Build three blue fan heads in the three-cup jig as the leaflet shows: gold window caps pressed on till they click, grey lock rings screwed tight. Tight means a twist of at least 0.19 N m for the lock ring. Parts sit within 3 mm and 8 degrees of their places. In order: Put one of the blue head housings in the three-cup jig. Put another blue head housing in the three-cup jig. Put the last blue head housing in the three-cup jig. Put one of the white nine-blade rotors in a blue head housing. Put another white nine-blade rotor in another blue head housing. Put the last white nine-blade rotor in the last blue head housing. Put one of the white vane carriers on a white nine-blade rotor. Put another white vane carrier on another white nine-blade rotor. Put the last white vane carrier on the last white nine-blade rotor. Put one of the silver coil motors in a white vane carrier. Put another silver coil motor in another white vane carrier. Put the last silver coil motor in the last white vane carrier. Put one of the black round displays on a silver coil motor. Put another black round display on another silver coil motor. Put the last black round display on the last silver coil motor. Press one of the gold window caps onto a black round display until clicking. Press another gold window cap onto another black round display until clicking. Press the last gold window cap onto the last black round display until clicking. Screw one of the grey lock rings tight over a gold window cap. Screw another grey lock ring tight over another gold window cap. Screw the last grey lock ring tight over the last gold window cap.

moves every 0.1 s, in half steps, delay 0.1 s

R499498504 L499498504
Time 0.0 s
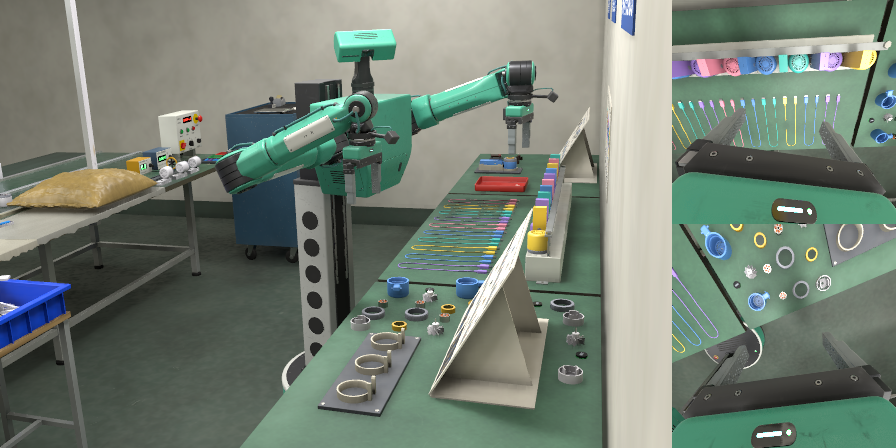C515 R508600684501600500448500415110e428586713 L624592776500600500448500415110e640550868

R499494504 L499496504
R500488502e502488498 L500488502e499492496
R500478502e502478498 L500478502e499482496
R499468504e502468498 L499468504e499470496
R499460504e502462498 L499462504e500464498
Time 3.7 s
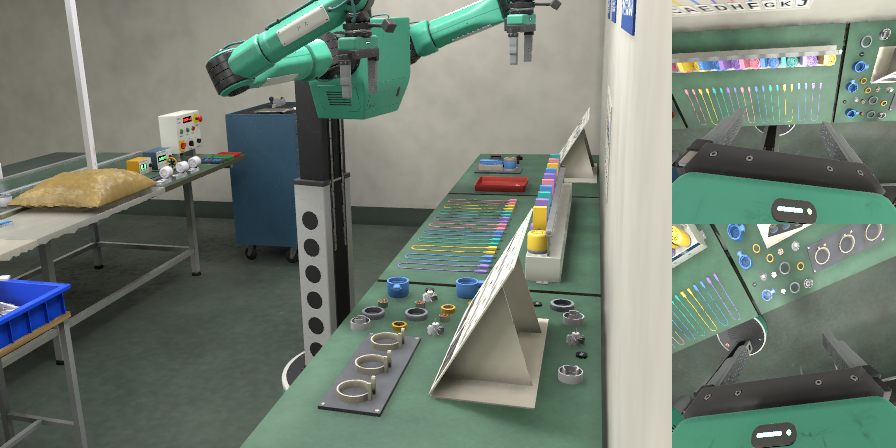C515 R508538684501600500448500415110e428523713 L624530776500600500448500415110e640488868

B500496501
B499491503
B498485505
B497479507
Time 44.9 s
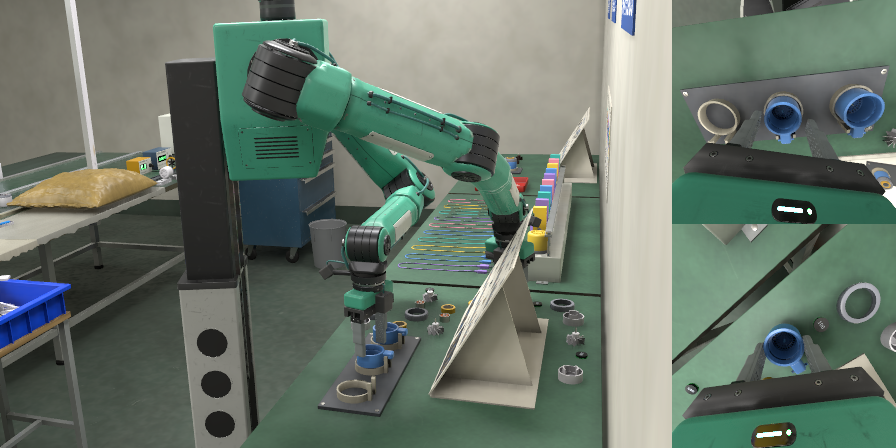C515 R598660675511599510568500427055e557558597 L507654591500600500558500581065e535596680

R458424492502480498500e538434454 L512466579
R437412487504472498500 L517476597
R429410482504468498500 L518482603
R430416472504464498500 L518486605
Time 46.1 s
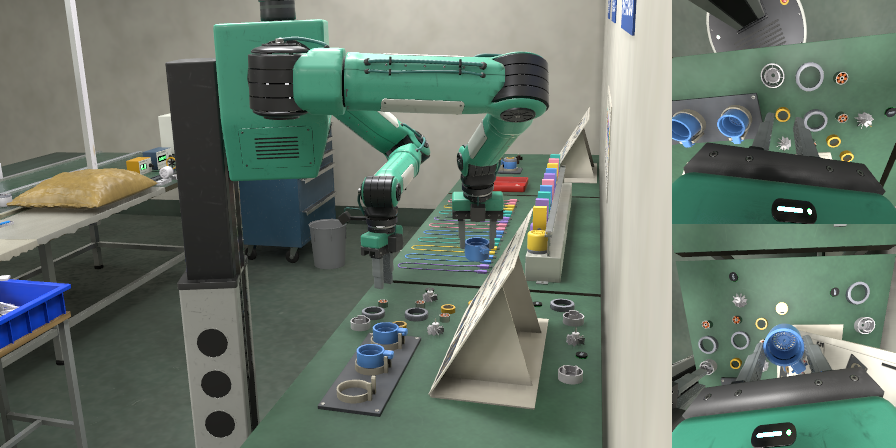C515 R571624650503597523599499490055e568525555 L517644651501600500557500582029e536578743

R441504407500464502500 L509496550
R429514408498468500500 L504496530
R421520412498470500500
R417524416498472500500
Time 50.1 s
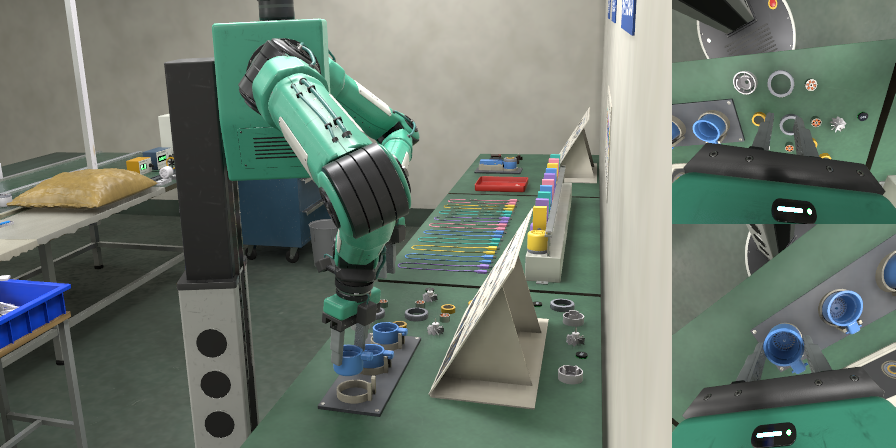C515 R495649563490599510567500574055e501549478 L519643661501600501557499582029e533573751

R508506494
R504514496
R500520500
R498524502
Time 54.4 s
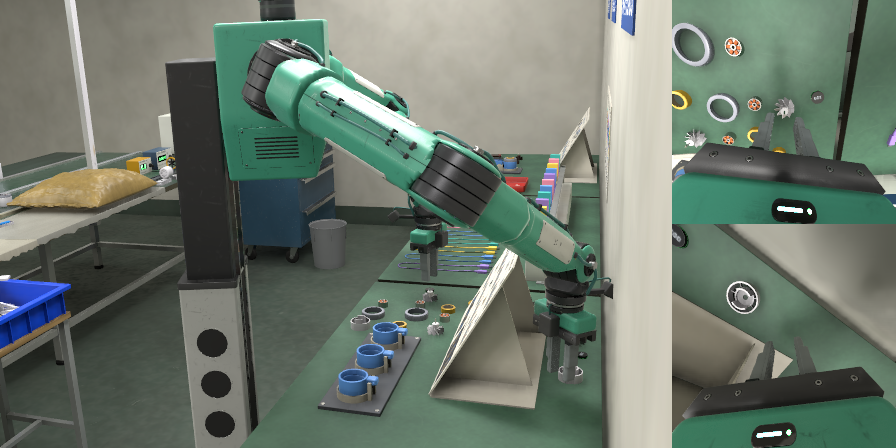C515 R593656556497600499536500407030e537556504 L547654685500600501556499583029e527559766

R525496551498524502500e537512548
R516500543500520500500e528508539
R517500545502520498500
R519502557502520496500
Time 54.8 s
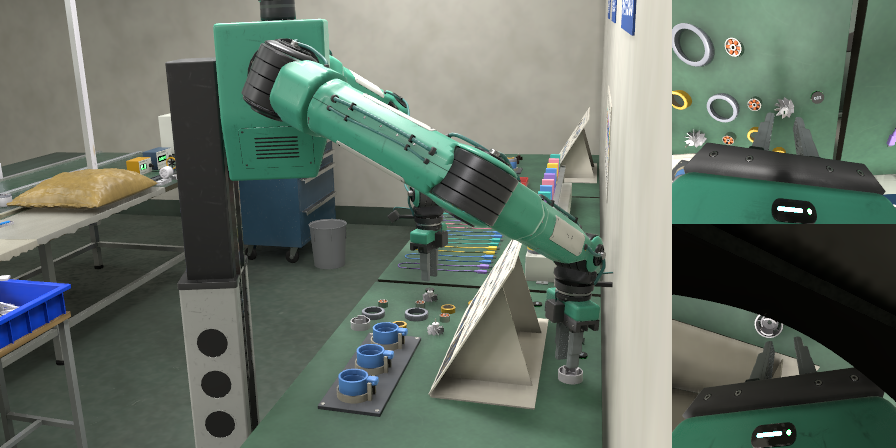C515 R598656567495600498519500402030e543558512 L547654685500600501556499583029e527559766

R524506571502518492500
R531506586501512488500
R537500594501506486500e536514570
R539494596501502486500
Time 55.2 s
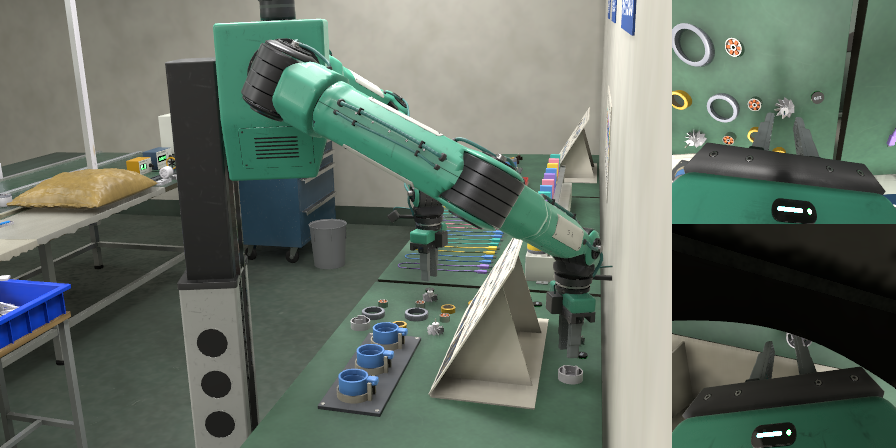C515 R603657580499600500509500400030e547561520 L547654685500600501556499583029e527559766

R541488592501502486500
R541484584501502488500
R538476576501502488500
R531476562501502490500e523494555
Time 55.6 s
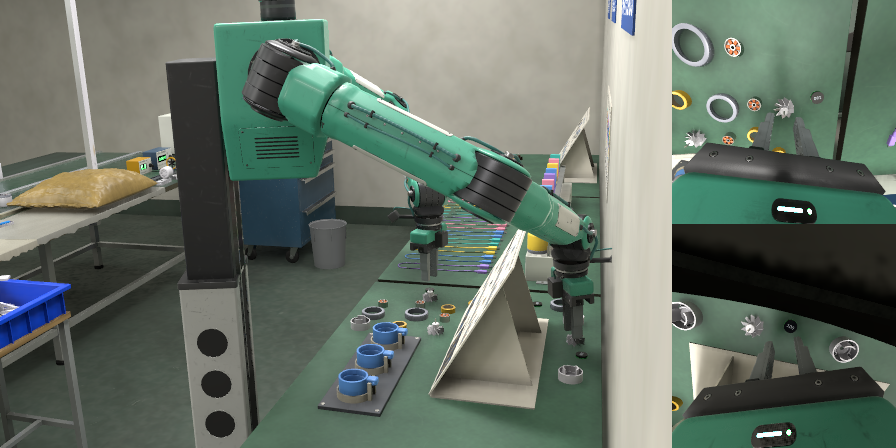C515 R612656599508600500507500400030e553563534 L547654685500600501556499583029e527559766

R523478547
R514484527500500496500
hold
R498496500
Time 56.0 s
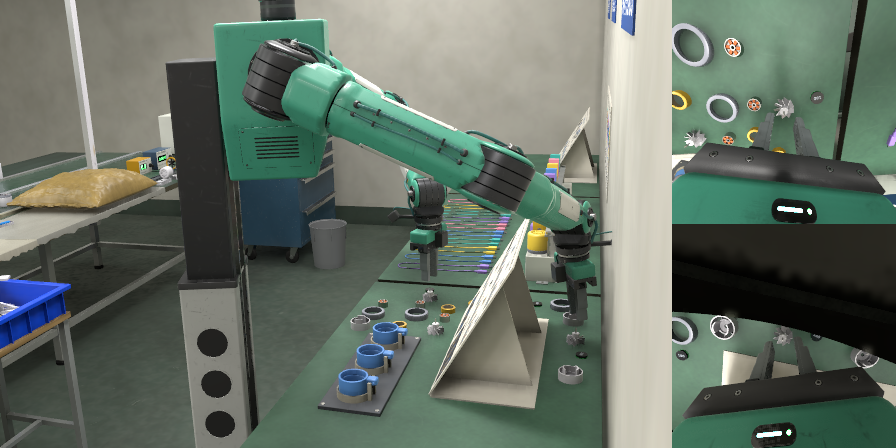C515 R618652610513599501506500400030e557562543 L547654685500600501556499583029e527559766

R498498498
hold
hold
hold
R498498496 L498498498
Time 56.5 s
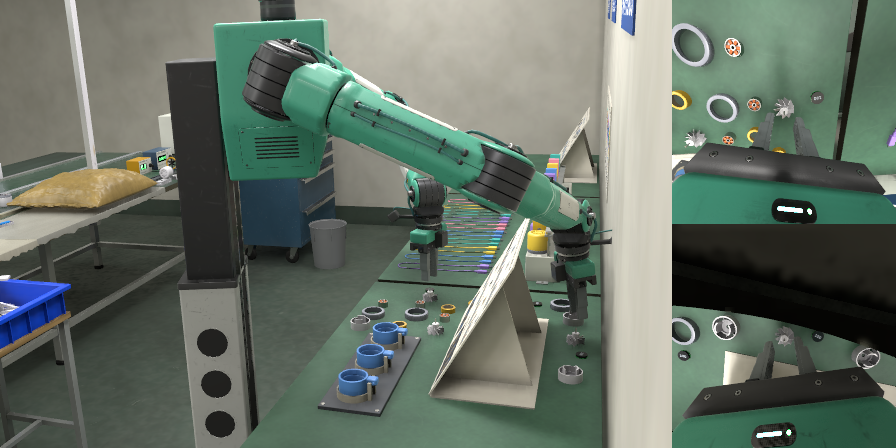C515 R618652610514599501506500400030e557562543 L547654685500600501556499583029e527559766

L498498496
hold
R496498498
hold
hold
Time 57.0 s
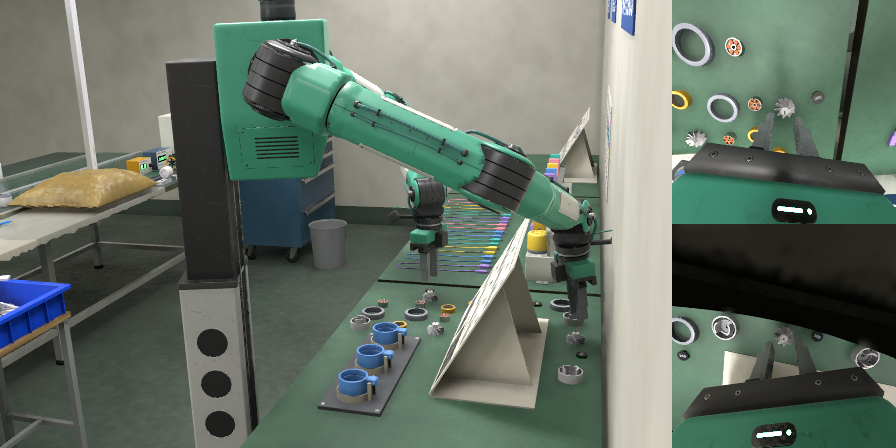C515 R618652610514599501506500400030e557562543 L547654685500600501556499583029e527560766

R498498498
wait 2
L502508500500500500480
L504518502
L504526500500498500500
L502530500
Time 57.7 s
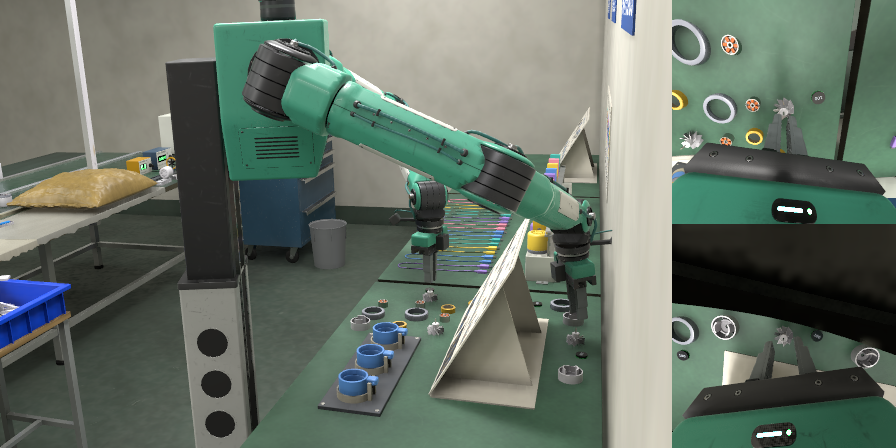C515 R618652610514599501506500400030e557562543 L548657685500600501556499583009e527560765

L500528500
L498520500
L498508498
hold
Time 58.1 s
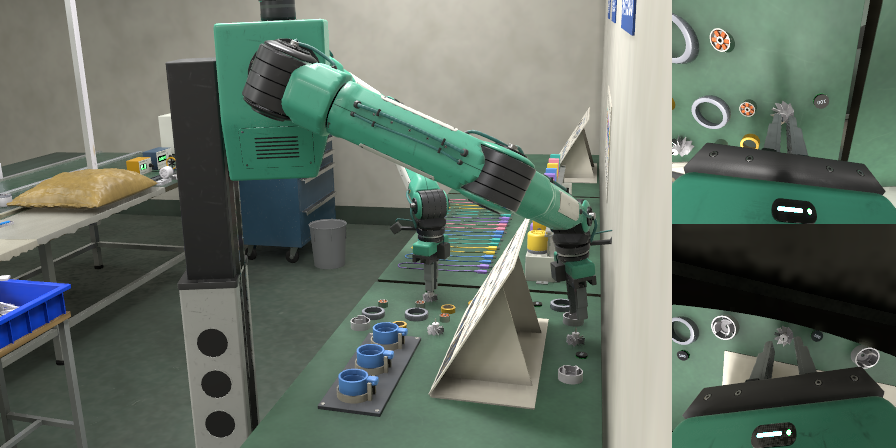C515 R618652610514599501506500400030e557562543 L548662685500600500555499583009e527563764

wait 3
L498500500
L496504500
hold
hold
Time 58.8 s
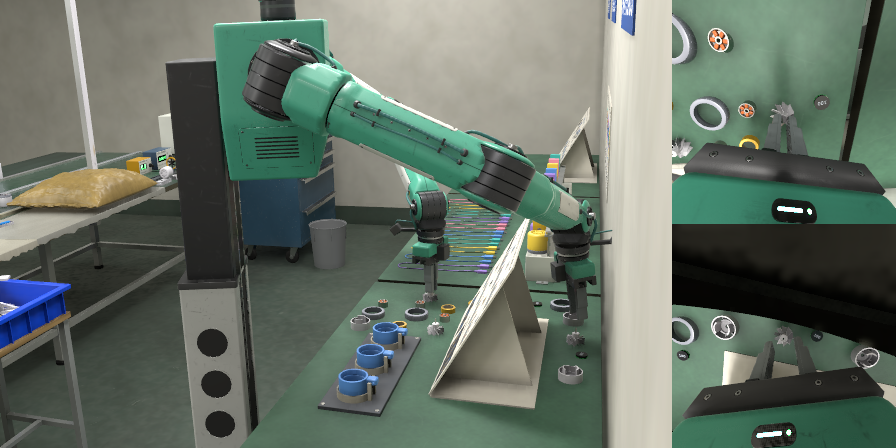C515 R618652610514599501506500400030e557562543 L548663685500600500555500583009e527563764

hold
hold
hold
L496502498
L496504500
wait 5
L496502500
L496500500500500500491
hold
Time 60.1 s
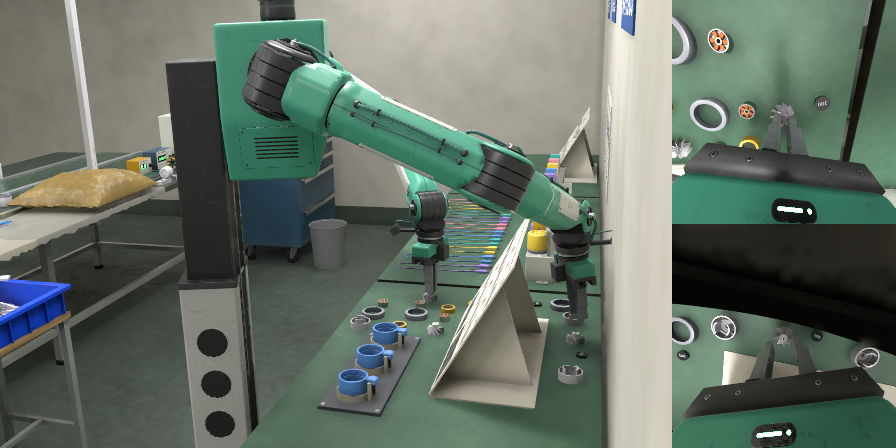C515 R618652610514599501506500400030e557562543 L548663685500600500555500583009e527564764

hold
hold
L498498498
L496484494
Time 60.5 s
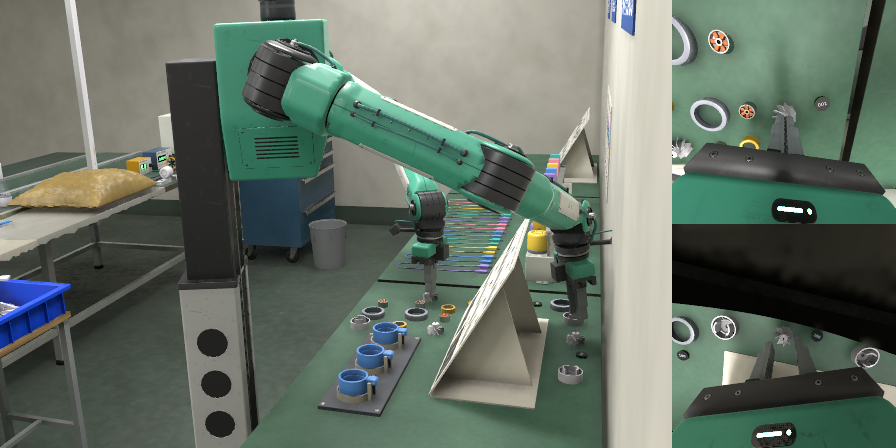C515 R618652610514599501506500400030e557562543 L548663685500600500555500583001e527564764

L491470486
L478462465500502500500e517496489
L465462442
L456466422500502500500
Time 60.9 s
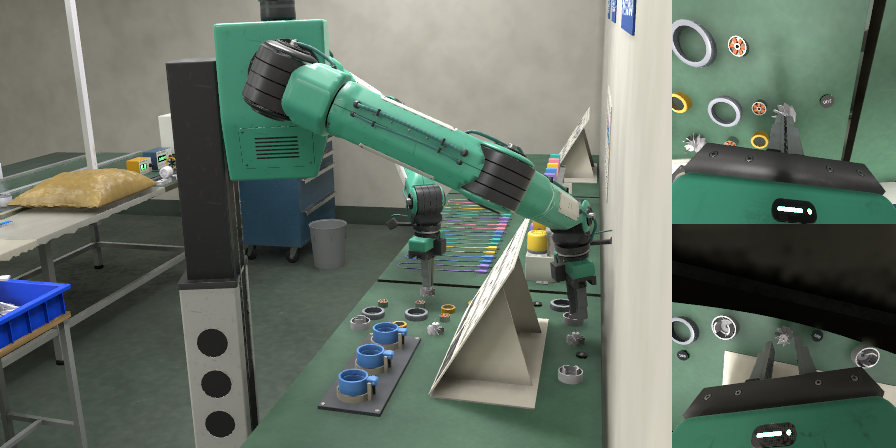C515 R618652610514599500506500400030e557562543 L545657681500600500556500583002e528563764

L449474415500502500500
L447480411
L447482411500502500500e534542428
L445482409500504500500e534540422
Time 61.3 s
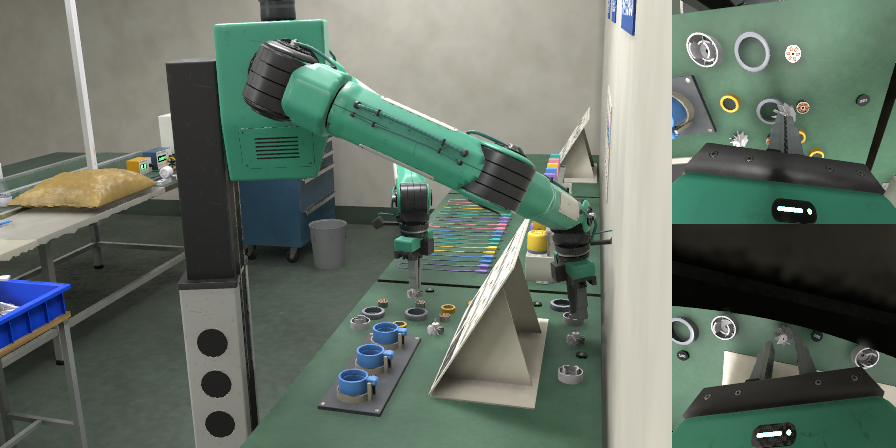C515 R618652610514599501506500400030e557562543 L535652663500600500557500582002e534570754

L445482411e529542416
L445484411500502500500
L447486411500502500500
L447488411500502500500
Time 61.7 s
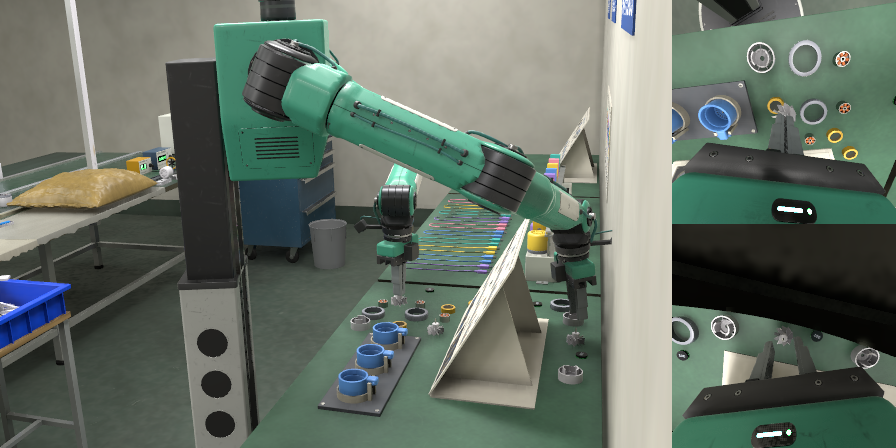C515 R618652610514599501506500400030e557562543 L523649642500600500559500581002e540582732

L447490413500502500500
L454496420500502500500
L460500432
L469504450500502500500e499516444
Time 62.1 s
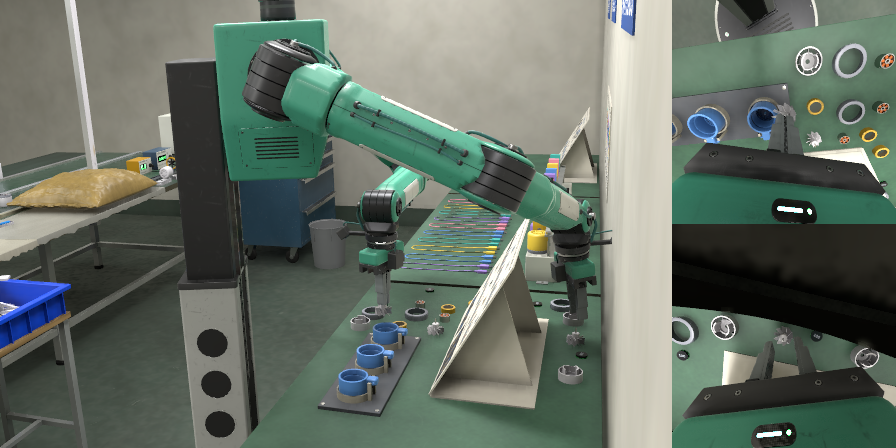C515 R618652610514599501506500400030e557562543 L514648626500600500560500580002e541588717

L476506467e500508462
L487504485
hold
hold
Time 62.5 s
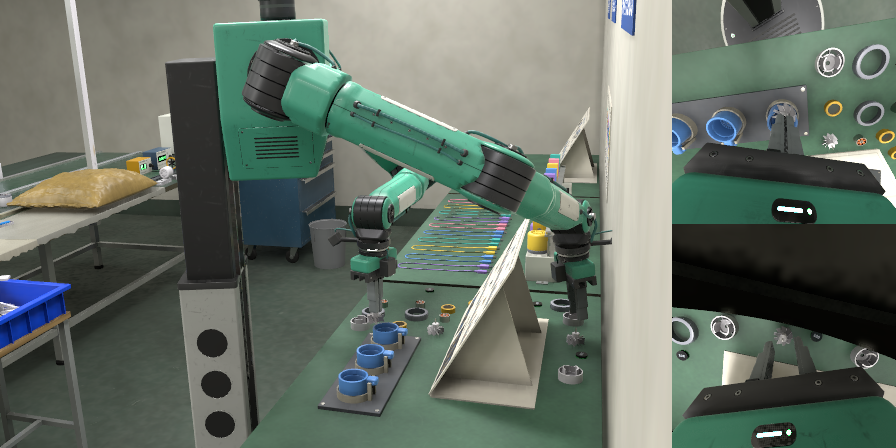C515 R618652610514599501506500400030e557561543 L510649620500600500560499580002e540591707

hold
hold
hold
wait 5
R496510502500498504480 L510500495
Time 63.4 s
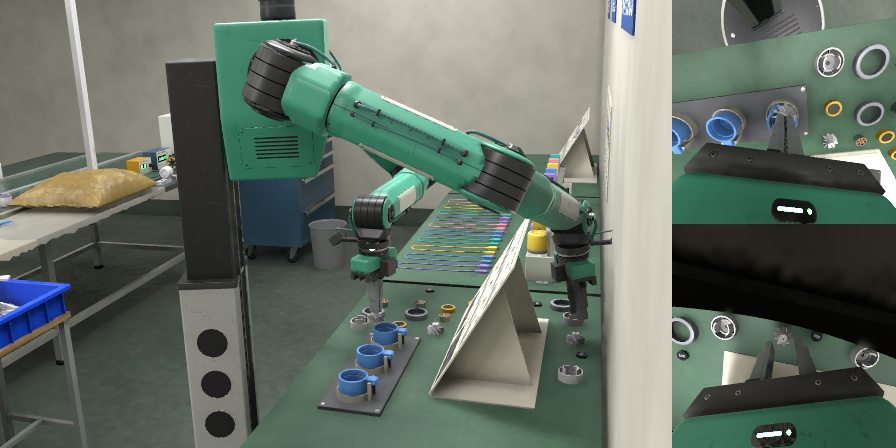C515 R618652610514599501506500400030e557561543 L511649620500600500560500580002e540591708

R492524504499496510500 L518500491
R492540504499496510500 L521500489
R494544504500498506500 L517502489
R496536502500498502500 L512504491
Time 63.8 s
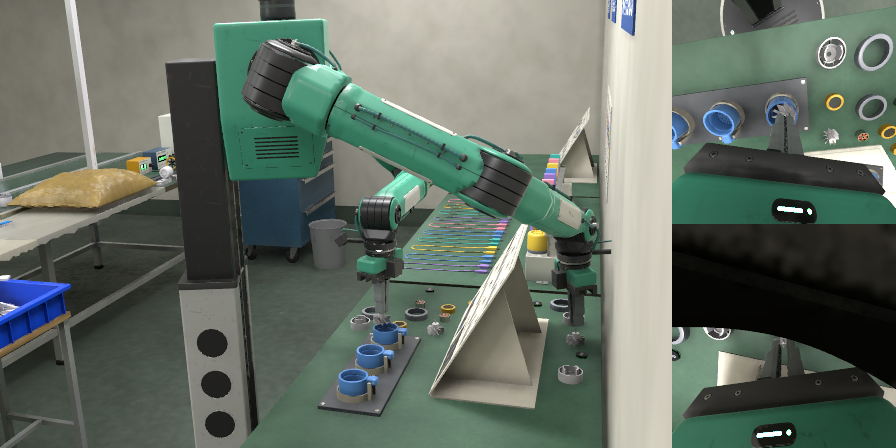C515 R617659610507600501508500400009e556566548 L515649618500600500560500580002e541590706

R496524500 L506506496
R498510498 L500512498
L498520500
L498526500
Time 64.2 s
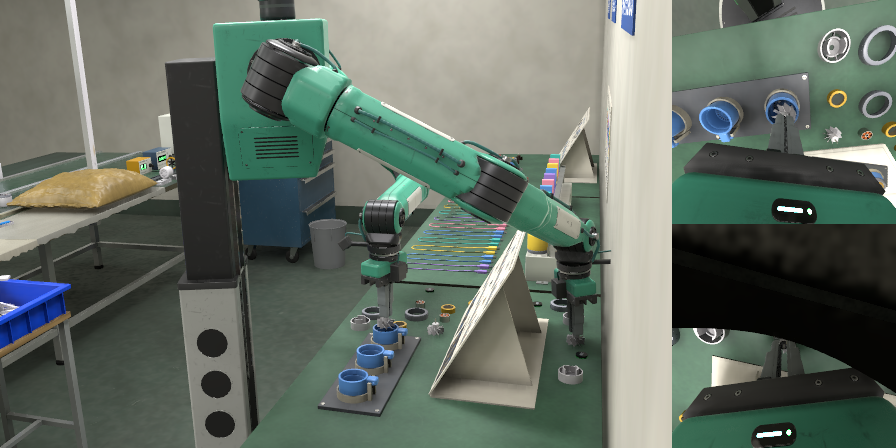C515 R617662611508600501509500400009e555567549 L516652618500600500560500580002e541591706

L500528500
L500528500
L498526500
L498524502
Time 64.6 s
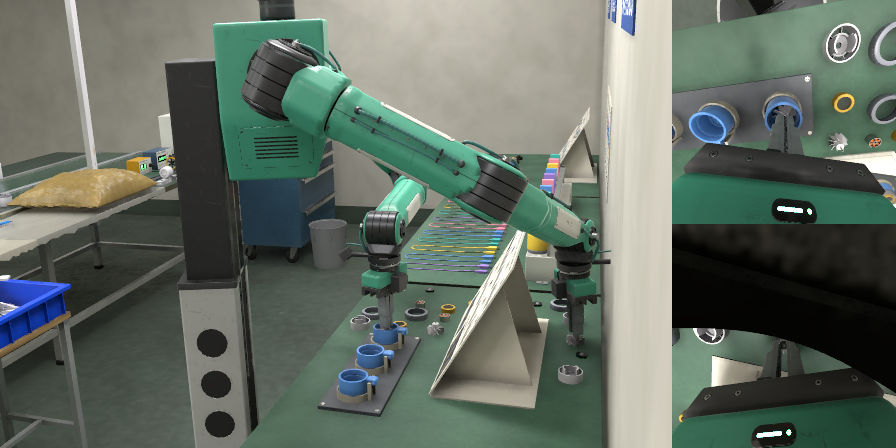C515 R617662611508600501509500400009e555567549 L516657617500600500560500580002e540592706

L498520502
L498514502500500500500
hold
hold
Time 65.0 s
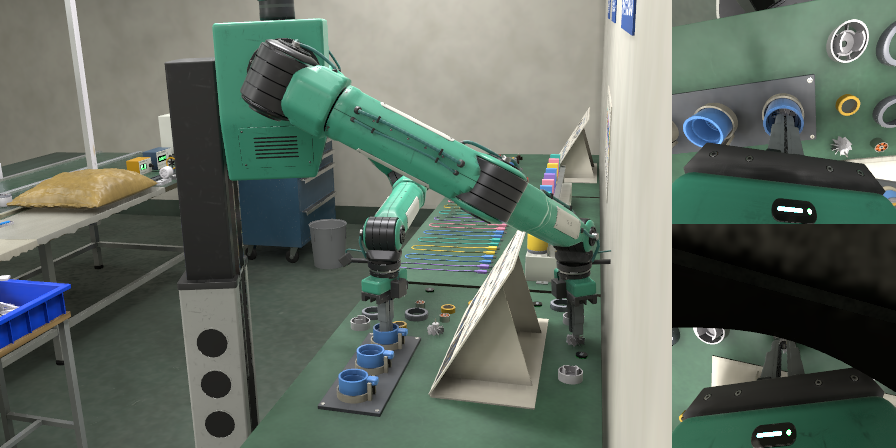C515 R617662611508600501509500400009e555567549 L516660617500600500560500580002e538593706

hold
hold
R498502500
R498500500500500502491 L498508504500500500512
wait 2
L500506504
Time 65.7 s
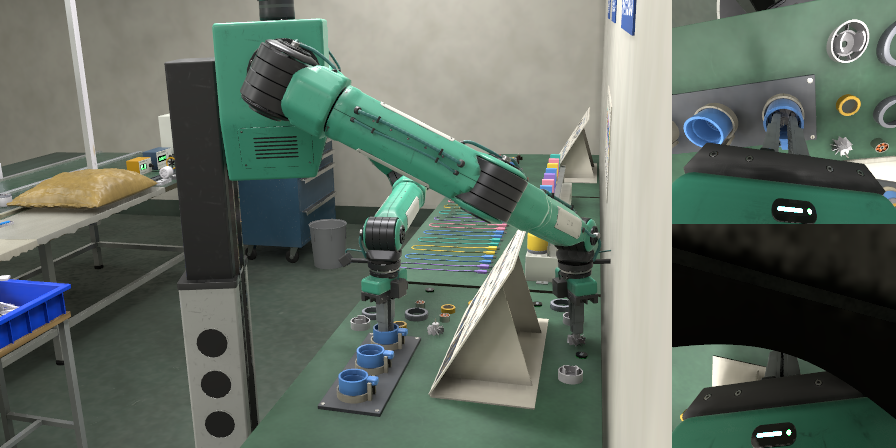C515 R617661610507600501509500400002e556567549 L516660617500600499560501580012e538593706

R494500500 L500504504
R488488493500502500500 L500490504
R481474481 L502474504
R475472453500502498500e497478442 L508458508
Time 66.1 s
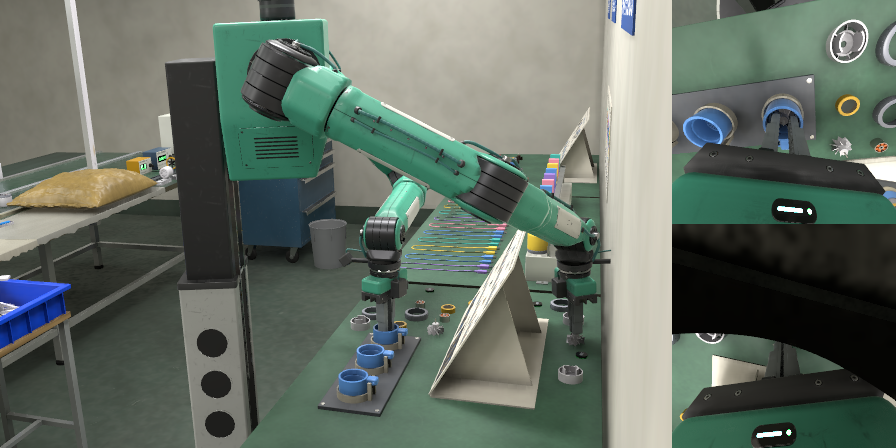C515 R616661610507600501509500400002e555567548 L516660618500600499560500580013e539593707

R468482428500502500500 L521458515500500500516
R463492414 L544470528
R465494416500500506500 L564486539502498500500
R469490418498498508500 L579500548
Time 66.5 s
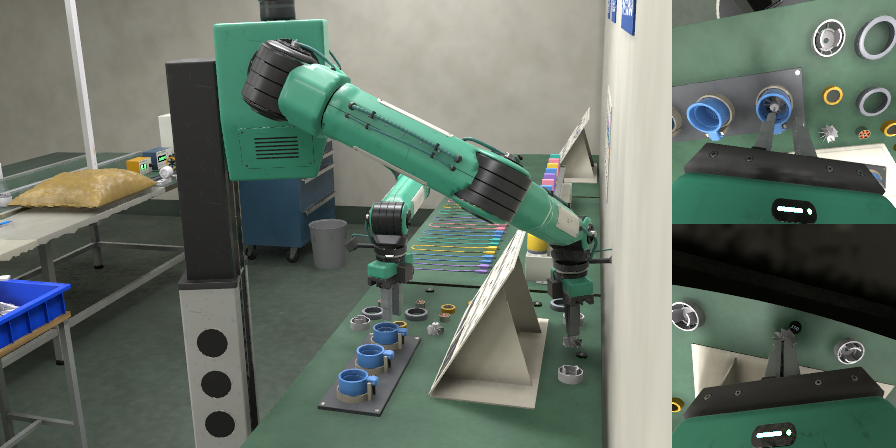C515 R611657597507600501507500400002e552563532 L521652621500600499560500580030e542589711

R472484419498498508500e479478439 L583508554500498500500
R474482427498500506500 L577510550
R476482435498500506500 L566510542500498500500
R479486437 L550506531e508476528
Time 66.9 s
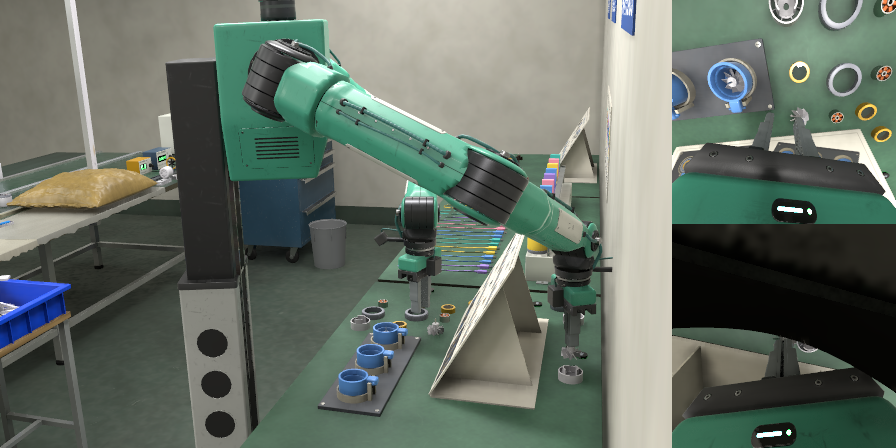C515 R605655580502600500508500400002e547559519 L538653631500600500559500581030e544582722

R478492433500500504500 L533504522e507482518
R479498437500498504500 L517502511500500498500
R479502445500496502500
R477504449500494500500
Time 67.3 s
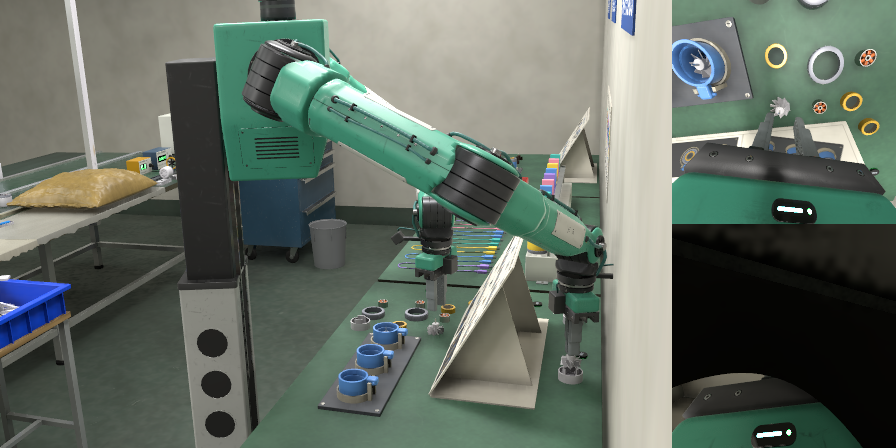C515 R601653567499600500509500400002e541556509 L546654636500600500559500581030e545579726

R475508449500492500500
R469512444500486498500e472490465
R460514434500482496500
R452506421500476496500
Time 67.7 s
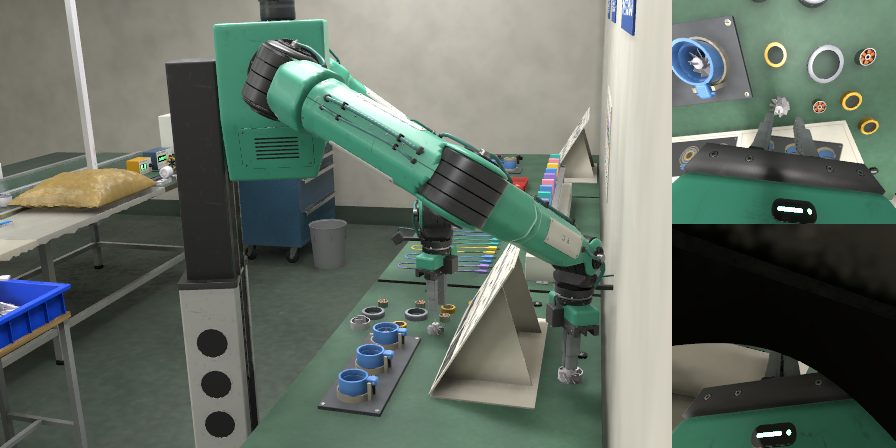C515 R596655555500600500515500401002e535555501 L546654636500600500559500581030e545579726

R443494415502474496500
R431482418502480496500
R418476426502488496500
R405476441500496496500e421460442
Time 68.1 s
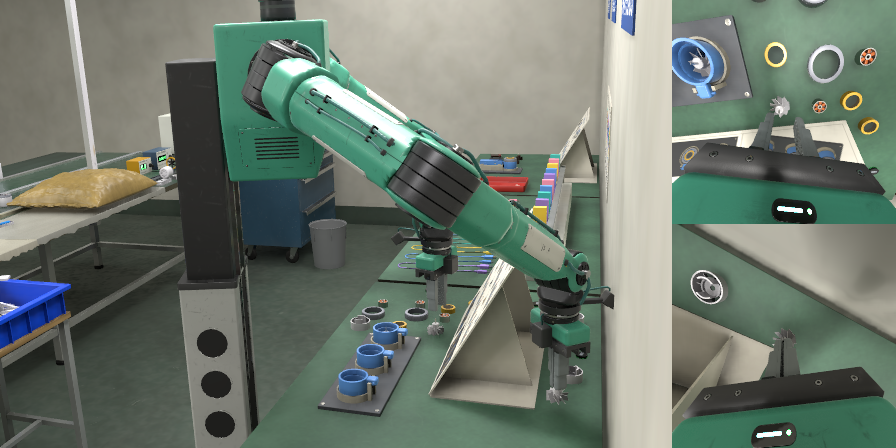C515 R584655538503600501531500405002e522550488 L546654636500600500559500581030e545579726

R396480460502502496500
R391484482502506498500
R386488500502510498500
R387486522500512498500
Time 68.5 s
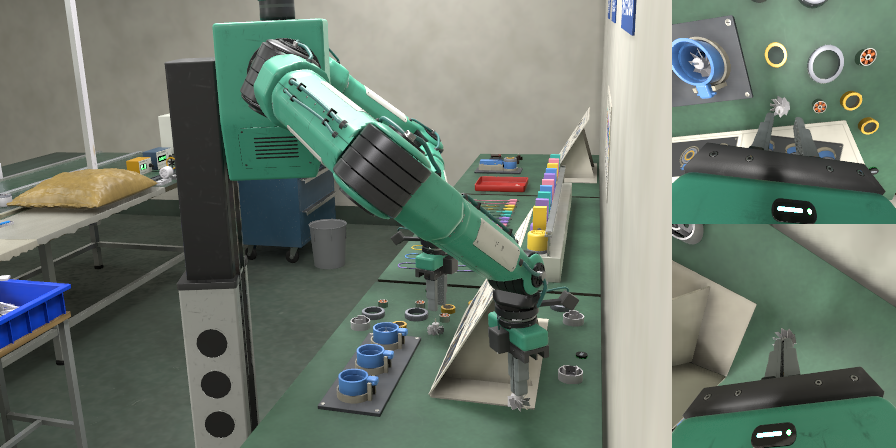C515 R561651529506600502530500405002e501541475 L546654636500600500559500581030e545579726

R390486538500512500500
R395484552500512500500
R397486560500512500500e482502495
R399486564500512502500
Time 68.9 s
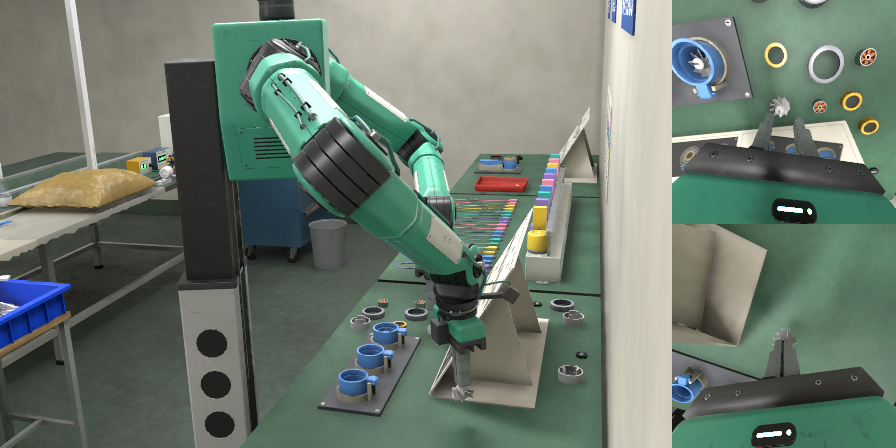C515 R538648537507600501522500402002e493541473 L546654636500600500559500581030e545579726

R403486565500512502500
R403490565500510502500
R405492565500510500500
R413498563500508500500
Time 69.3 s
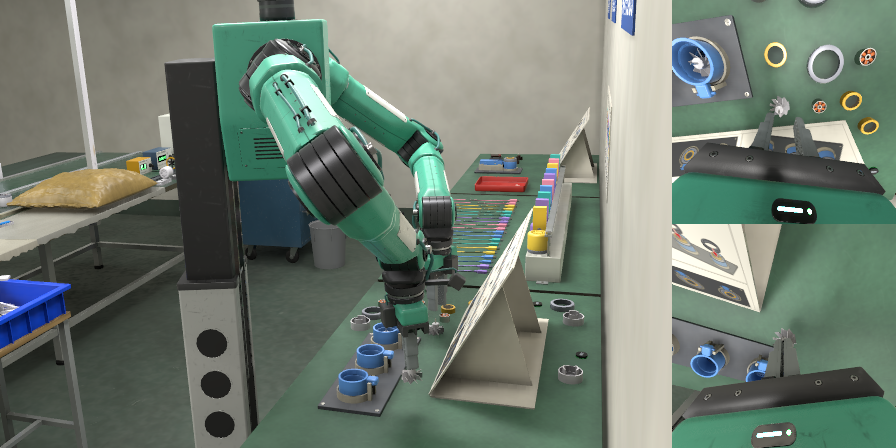C515 R518646550507600501514500401002e492546474 L546654636500600500559500581030e545579726

R425502554500508500500e513544517
R442508541e513540517
R460508530502504500500e509530514
R479504517
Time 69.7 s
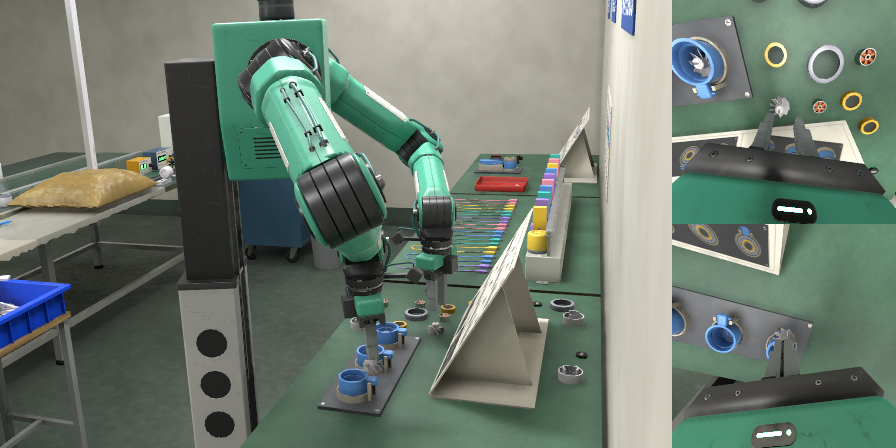C515 R504647560507600500509500400002e494554477 L546654636500600500559500581030e545579726

R492500506
hold
hold
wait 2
R498498502
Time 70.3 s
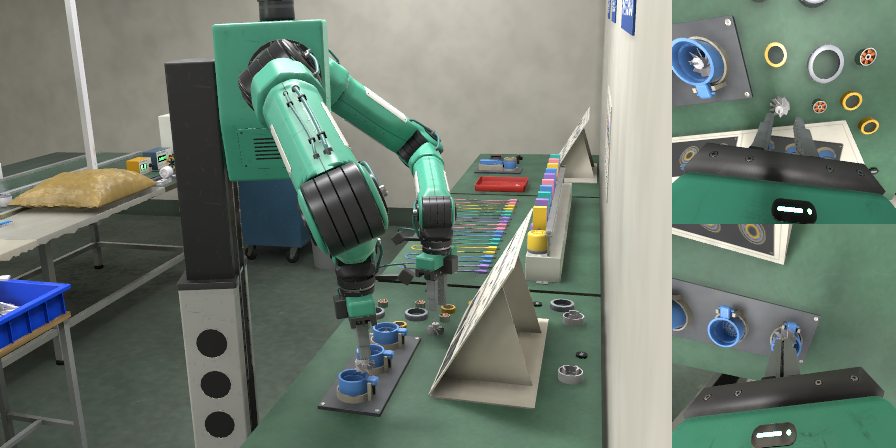C515 R503648561507600501508500400002e494555477 L546654636500600500559500581030e545579726

R498498504
hold
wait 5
R488500501498500500500 L498502498500500500480
R476500499 L496504496
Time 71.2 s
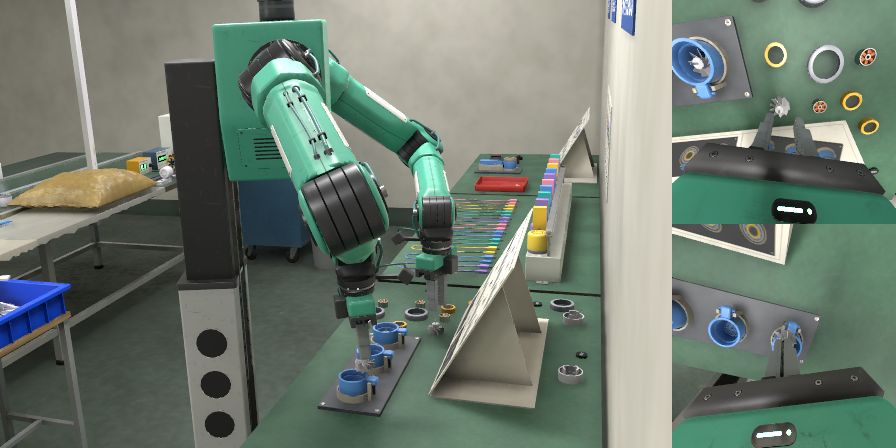C515 R502648562507600501508500400002e494555477 L546655635500600500559500581027e545579726

R472500500 L496510496
R476500501 L496514496
R482504501 L496524496498502500500
R490506501 L498530498
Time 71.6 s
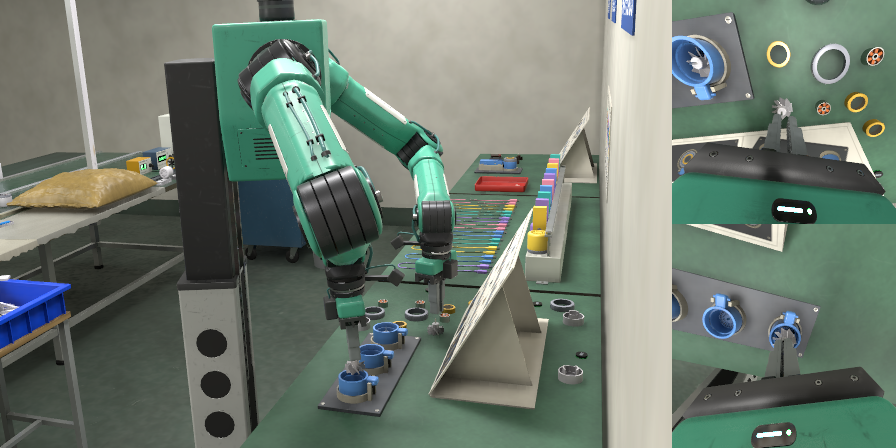C515 R498648561507600500508500400002e492556477 L545657634500600500559500581009e545580725

R494512502 L498528500
R496518502 L498520502
R498524502 L498510502
R498526502
